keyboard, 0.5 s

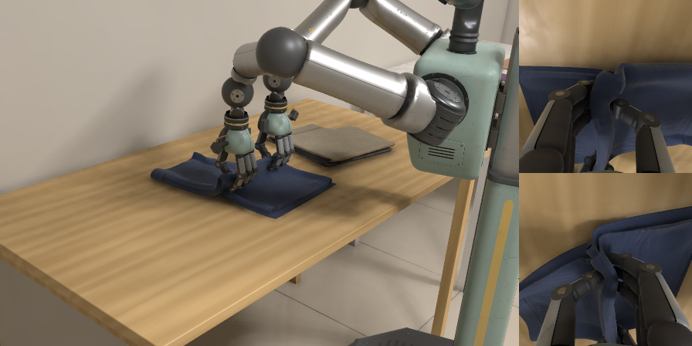R 71 677 1672, 0 100 -1, 82 0 -58, 5, tips 0 -8 141, 23 10 145, 0 15 146, -23 10 145. L -27 678 1532, 0 100 0, -81 0 58, 5, tips 0 8 141, 23 -11 145, 0 -15 146, -23 -11 145. Base. Camera 721, 2 39 92, 100 -6 0

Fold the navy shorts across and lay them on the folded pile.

R> r38 i1 j2 x5 L> d1 r38 i1 j2 x5
